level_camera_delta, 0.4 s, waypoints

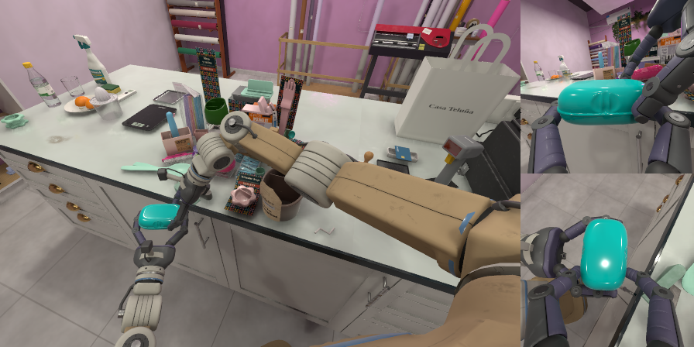R -235 498 363, -58 81 -11, -16 2 99, 60, tips 0 -45 146, 0 32 146. L -269 512 364, -10 -9 99, 99 9 11, 100, tips 0 59 146, 0 -58 148. Camera 571, 0 69 72, 100 0 0

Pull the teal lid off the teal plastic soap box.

R507496501500500500482t500542488i500447472 L498500499500500500409t500465498i500553491
